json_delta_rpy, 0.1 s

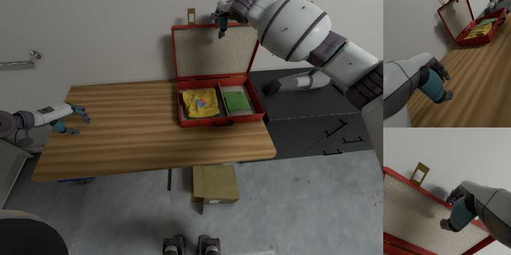R 919 -131 356, 39 4 -92, 92 10 39, 44, tips 22 26 153, 30 90 155, 6 90 155. L 506 480 153, 17 -10 -98, -86 47 -20, 35, tips 21 -30 153, 30 -85 155, 6 -86 154. Base. Head 0 56. Camera 110 0 728, 56 0 -83, 0 -100 0

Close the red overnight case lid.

{"right": {"position": {"x": -7.7, "y": -1.1, "z": -0.3}, "rotation": {"roll": 0.0, "pitch": -0.6, "yaw": 0.0}, "grip": 0.30, "thumb": {"thumb_x": 0.0, "thumb_y": 4.7, "thumb_z": -1.0}, "index": {"index_x": 0.0, "index_y": -2.9, "index_z": -1.0}, "middle": {"middle_x": 0.0, "middle_y": -1.4, "middle_z": -1.0}}, "left": {"grip": 0.30}}
